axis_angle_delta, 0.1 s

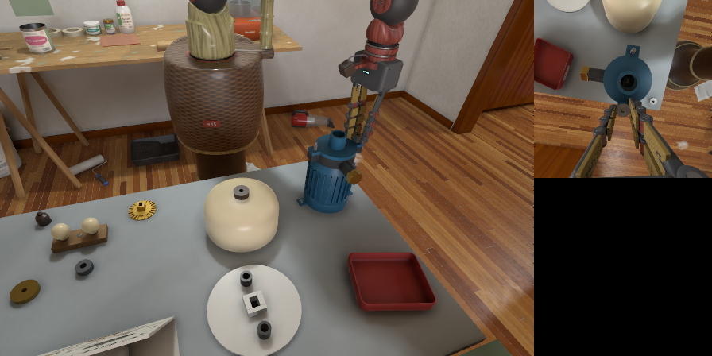R 525 399 202, -1 1 -100, -88 -47 0, 25. Base. Camera 1147 142 583, -76 5 -64, 4 100 3

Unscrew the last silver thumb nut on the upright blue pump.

position: 0.0 0.0 0.0; rotation: 0.00 0.01 1.00 25.0; gripper: 4.1
base: 0.0 0.0 0.0
